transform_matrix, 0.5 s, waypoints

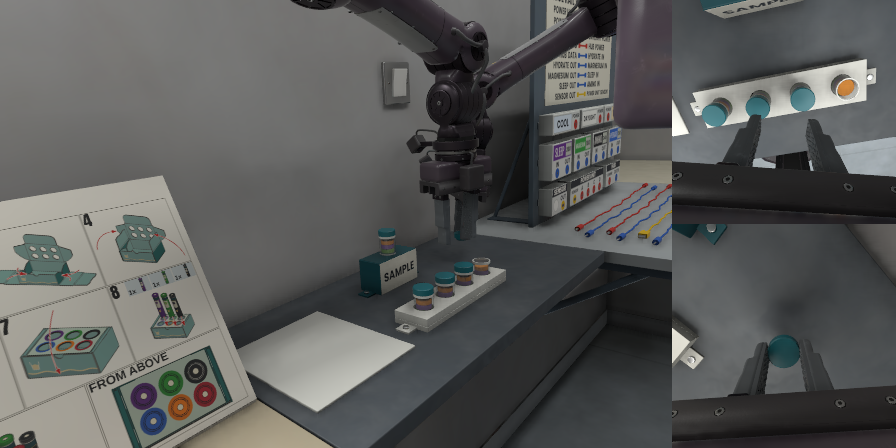R 499 -244 57, 8 8 -99, 76 -66 0, 30. L 388 -44 116, 1 0 -100, -27 -96 0, 45. Base. Camera -10 601 324, 71 -67 -23, -70 -71 -9
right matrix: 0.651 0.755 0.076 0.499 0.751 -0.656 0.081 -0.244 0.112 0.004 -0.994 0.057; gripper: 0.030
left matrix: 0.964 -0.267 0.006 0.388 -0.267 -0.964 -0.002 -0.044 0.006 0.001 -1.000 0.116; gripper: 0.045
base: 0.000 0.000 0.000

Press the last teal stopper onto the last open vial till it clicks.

right matrix: 0.652 0.755 0.073 0.421 0.750 -0.656 0.083 -0.162 0.110 0.001 -0.994 0.074; gripper: 0.021
left matrix: 0.978 -0.207 0.000 0.380 -0.207 -0.978 -0.001 0.073 0.000 0.001 -1.000 0.128
base: 0.000 0.000 -0.001
